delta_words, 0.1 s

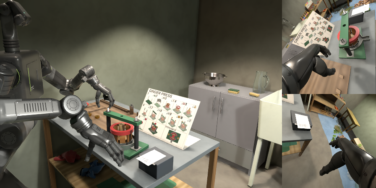R -126 444 703, 0 100 0, 100 0 -4, 96, tips 15 -12 123, 21 106 124, 4 106 125, -13 107 122, -28 104 102. L -213 448 1281, 0 100 -5, -99 0 11, 52, tips 15 -14 124, 23 -81 126, 6 -80 125, -10 -40 66, -22 -39 59. Base. Camera 1434, 0 28 96, 100 -1 0

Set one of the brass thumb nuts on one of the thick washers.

R right 0 tipaway 0t500500500 L left 23 down 33 away 57 tipaway 1 ccw 8 close 5t500497500i500504500m500502500r500500500l501500499 B500500500
